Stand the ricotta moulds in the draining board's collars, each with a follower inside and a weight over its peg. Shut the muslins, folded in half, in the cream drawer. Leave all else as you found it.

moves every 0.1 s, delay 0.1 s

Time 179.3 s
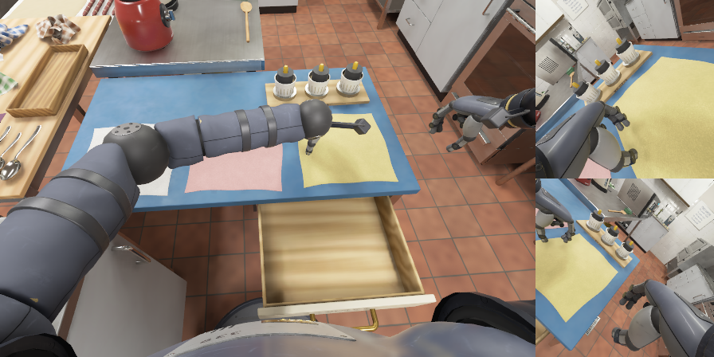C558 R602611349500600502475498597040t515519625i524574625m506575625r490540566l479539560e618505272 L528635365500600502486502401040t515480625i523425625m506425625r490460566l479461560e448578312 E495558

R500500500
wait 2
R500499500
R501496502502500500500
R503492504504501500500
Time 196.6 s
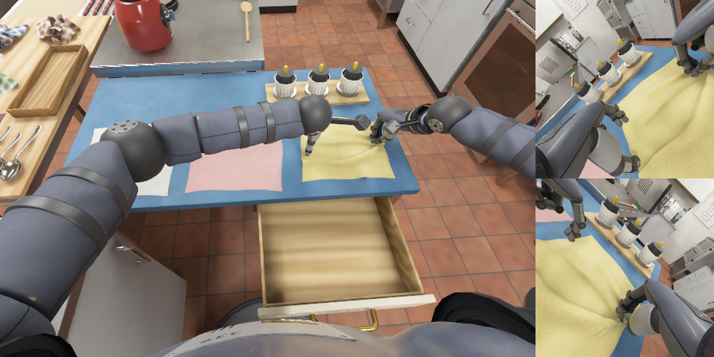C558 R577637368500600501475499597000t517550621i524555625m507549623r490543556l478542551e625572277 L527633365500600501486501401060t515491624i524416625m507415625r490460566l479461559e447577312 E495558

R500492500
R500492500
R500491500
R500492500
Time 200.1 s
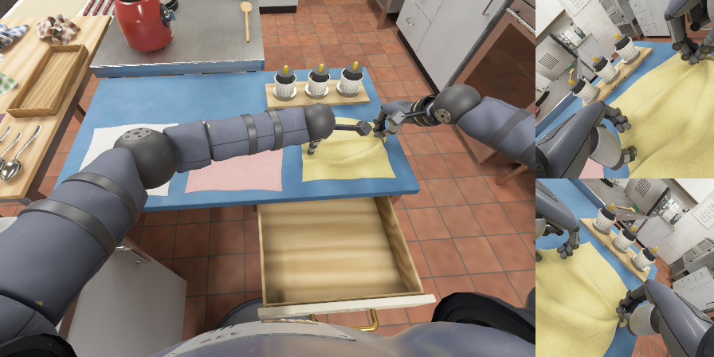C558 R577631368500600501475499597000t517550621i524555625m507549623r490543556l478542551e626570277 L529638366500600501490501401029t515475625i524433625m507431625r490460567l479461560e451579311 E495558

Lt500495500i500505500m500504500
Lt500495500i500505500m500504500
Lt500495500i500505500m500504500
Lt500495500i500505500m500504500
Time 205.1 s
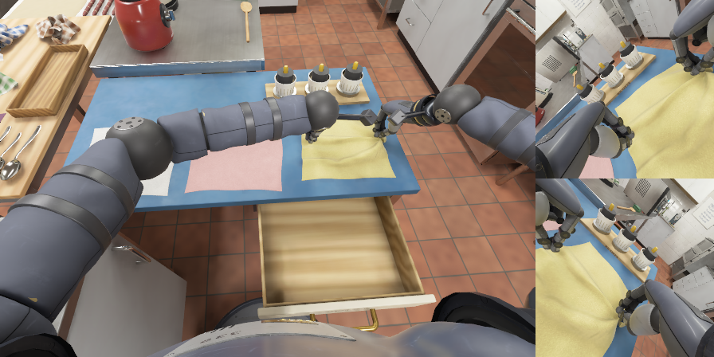C558 R577631368500600501475499597000t517550621i524555625m507549623r490543556l478542551e626570277 L529630366500600501490501401000t514460624i525448626m505445626r490459562l478461556e450575312 E495558

Lt500543499i500459500m500460499l500500502
L500501500t501526497i497473497r500500502l500500502
Li496488497m500488497r500500502
L500501500
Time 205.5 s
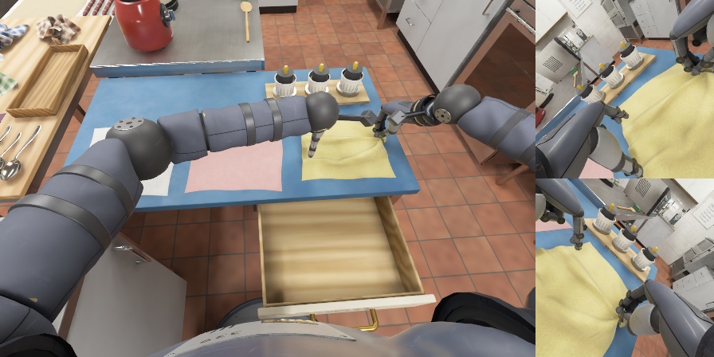C558 R577631368500600501475499597000t517550621i524555625m507549623r490543556l478542551e626570277 L529631366500600502490502401087t514505625i526404627m506403627r490460564l478461558e450575312 E495558

L500501500
L500501500t500499500i500496499
L500501500m500501500
L500501500i500498499
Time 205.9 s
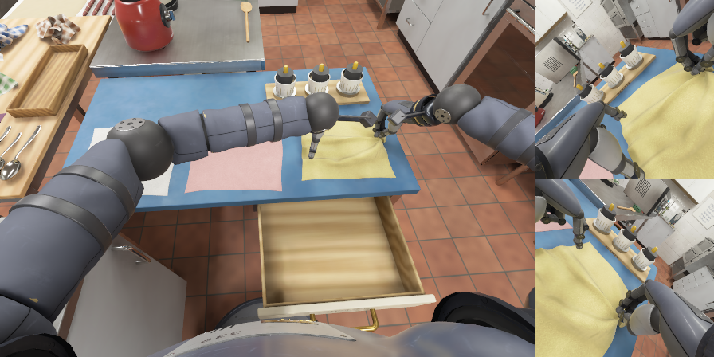C558 R577631368500600501475499597000t517550621i524555625m507549623r490543556l478542551e626570277 L529631366500600502490502401092t515507624i524401627m506399625r490460566l478461559e450576312 E495558

L500501500
L500501500
L500501500
L500501500
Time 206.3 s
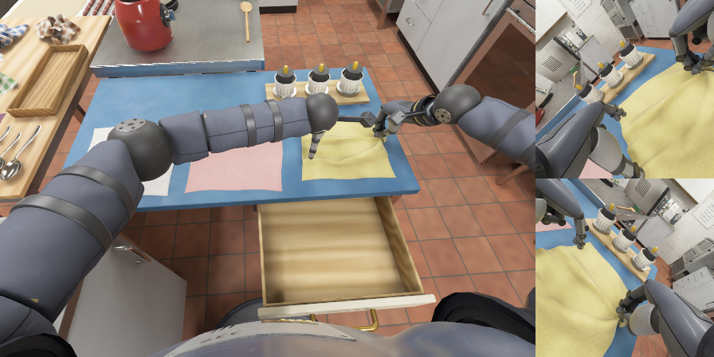C558 R577631368500600501475499597000t517550621i524555625m507549623r490543556l478542551e626570277 L529632366500600502490502401092t515507624i524400626m506400625r490460566l478461559e451576312 E495558

L500501500
L500501500
L500501500
L500501500
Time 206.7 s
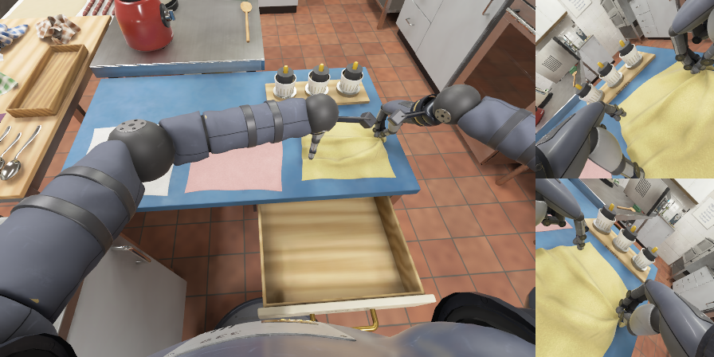C558 R577631368500600501475499597000t517550621i524555625m507549623r490543556l478542551e626570277 L529632366500600502490502401092t515507624i524399626m506400625r490460566l478461559e451576312 E495558

L500501500
L500501500
L500502500
L500502500
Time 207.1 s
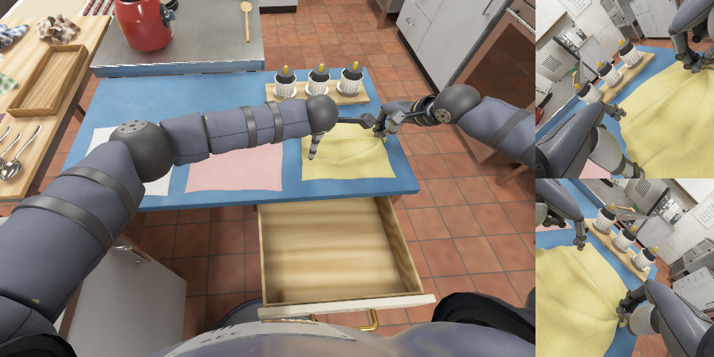C558 R577631368500600501475499597000t517550621i524555625m507549623r490543556l478542551e626570277 L529633366500600502490502401092t515507624i524399626m506400625r490460566l478461559e451576312 E495558

L500502500
L500502500
L499503500
L499503500
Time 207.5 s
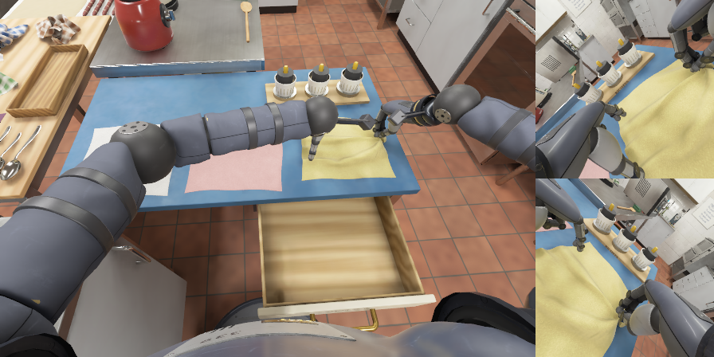C558 R577631368500600501475499597000t517550621i524555625m507549623r490543556l478542551e626570277 L530634366500600502490502401092t515507624i524399626m506400625r490460566l478461559e451577312 E495558

L499503500
L500504500
L500505499
L500505499
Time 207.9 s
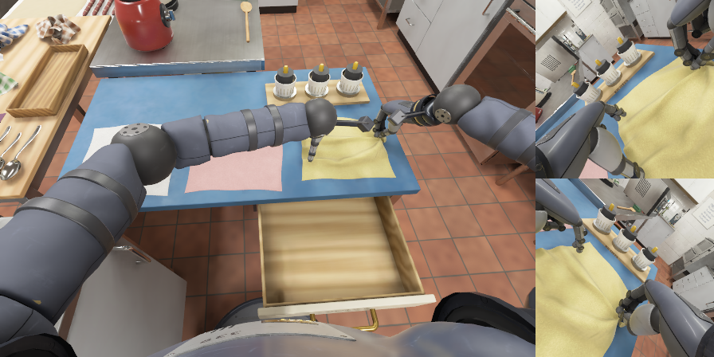C558 R577631368500600501475499597000t517550621i524555625m507549623r490543556l478542551e626570277 L529635366500600502490502401092t515507624i524399626m506400625r490460566l478461559e451578311 E495558

L500504500
L500504500
L500504500
L500503500
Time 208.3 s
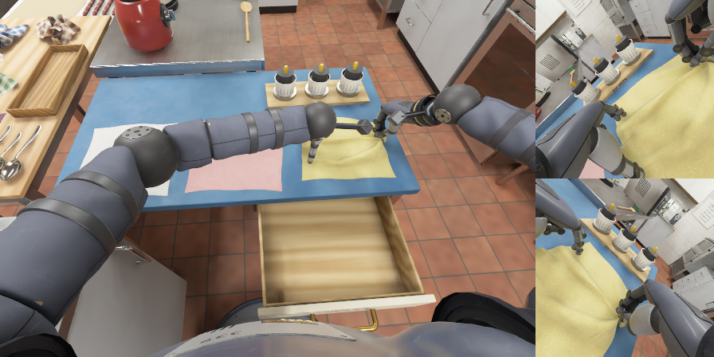C558 R577631368500600501475499597000t517550621i524555625m507549623r490543556l478542551e626570277 L529637366500600502490502401092t515507624i524399626m506400625r490460566l478461559e452579311 E495558

L500502500
L500502500
L499503500
Lm501500500
hold
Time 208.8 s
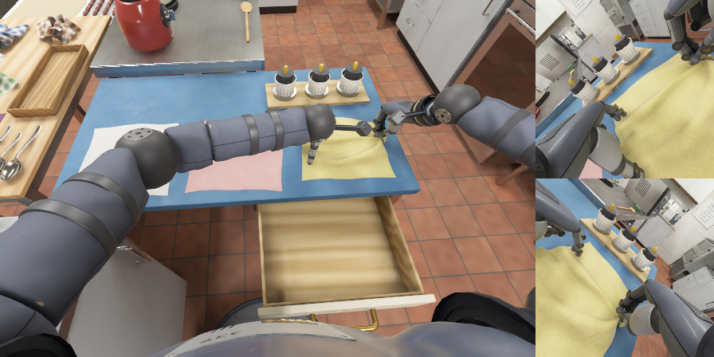C558 R577631368500600501475499597000t517550621i524555625m507549623r490543556l478542551e626570277 L529638366500600502490502401092t515507624i524399626m506400625r490460566l478461559e452579311 E495558

hold
R500500500 Lt500493500i500505500m501506500
Lt500487500i500512500m500512500
Lt500486500m500512500
Lt500487500i500510499m500512500
Lt501486501i499504500m500505500
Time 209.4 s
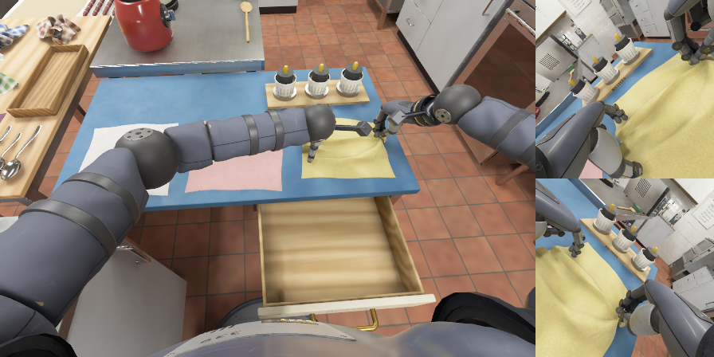C558 R577630368500600501475499597000t517550621i524555625m507549623r490543556l478542551e626570277 L530638366500600502490502401072t515498624i524412625m506410625r490460566l478461559e452579311 E495558

Lt502470498i499512500m500513499r500500497l501500498
Lt503456492i499518498m499520496
Li499516498r500500497l501500497
Lt502477494i499514498m500513498r500500497
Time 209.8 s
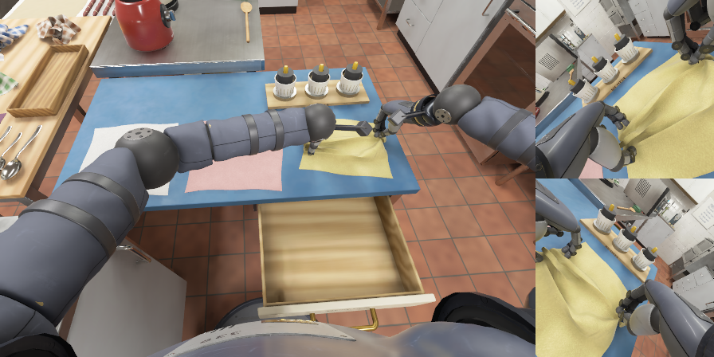C558 R577631368500600501475499597000t517550621i524555625m507549623r490543556l478542551e626570277 L529638366500600502490502401017t517460619i523428624m506429622r490460563l479461557e452579311 E495558

Lt500499501i500509499m500507501r500500497l501500498
Lt499508504i500506500m500503502r500500497l500500498
Lt499510505r500500497l500500498
Lt499508503m500500501l500500498
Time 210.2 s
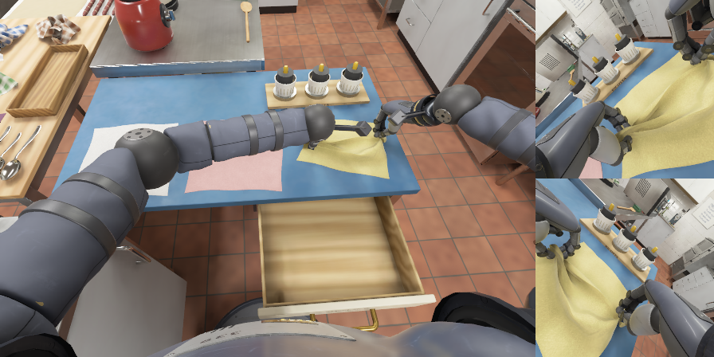C558 R577631368500600501475499597000t517550621i524555625m507549623r490543556l478542551e626570277 L529638367500600502490502401011t516460620i523433624m506434623r490460560l479461555e452579311 E495558

L500502499t499506502i500502500r500499498l500499498
Lm501500501r499498499l500499499
Lt499504501m501499501r499499501l500499501
Lt499505502i501501501r500500503l500500502
Ll500501503
L500502498t500497499i500504499m500502499r500500503
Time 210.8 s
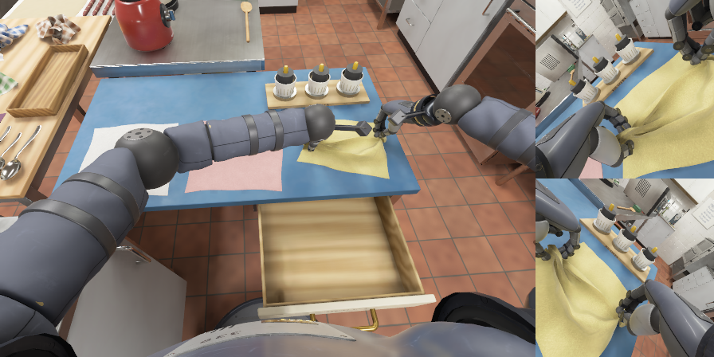C558 R577631368500600501475499597000t517550621i524555625m507549623r490543556l478542551e626570277 L529638367500600502490502401017t516466623i523434625m507434624r490459559l478459554e452579311 E495558

L500501498t501486496i499510498m499508498r500500501l501500500
Lt502477491i498514496m499512496r500499498l501499498
Lm499510496
Lt502485493i499510497m500509497r500500497l500499498
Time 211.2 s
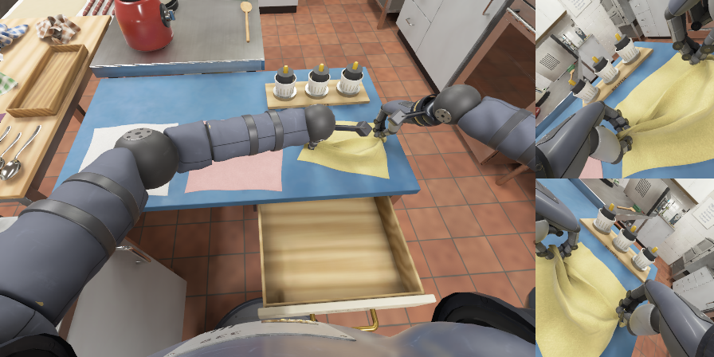C558 R577631368500600501475499597000t517550621i524555625m507549623r490543556l478542551e626570277 L529638366500600502490502401002t516457621i523441624m506440623r490459561l479460555e452579311 E495558

Lr499499497l500500498
Lt502484493i499511496m500509497l500499498
L500499500t502483492i498512496m499510496r500499498
L500497500l500499499
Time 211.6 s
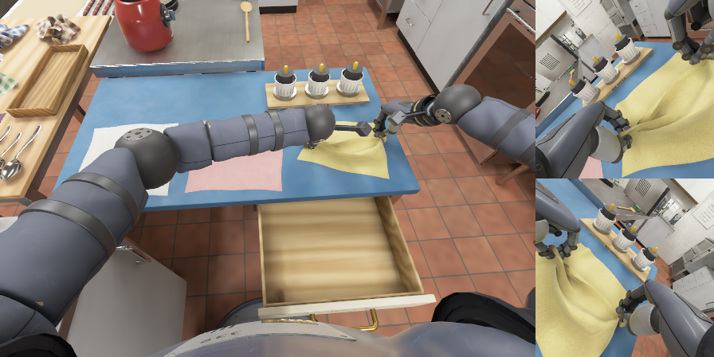C558 R577631368500600501475499597000t517550621i524555625m507549623r490543556l478542551e626570277 L529638366500600502490502401001t517457621i523441624m506441623r490457557l478459552e452579311 E495558

L500495500t502482492
L500494500i498513495m500509496
L500493500m500510496
L500492500t502481491
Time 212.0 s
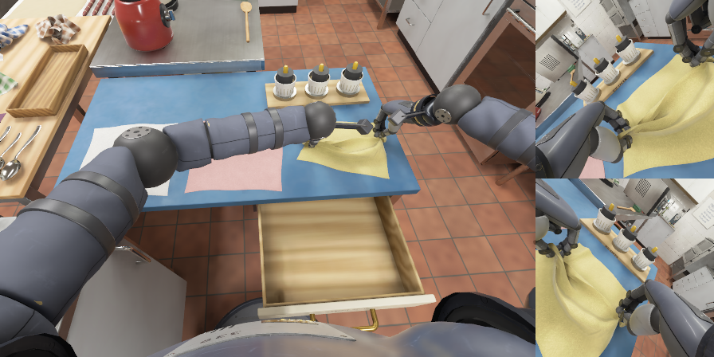C558 R577631368500600501475499597000t517550621i524555625m507549623r490543556l478542551e626570277 L529636366500600502490502401001t516457621i523441625m506442623r490457556l478458551e451579311 E495558

L500491500
L500492499
L500492499
L500492500
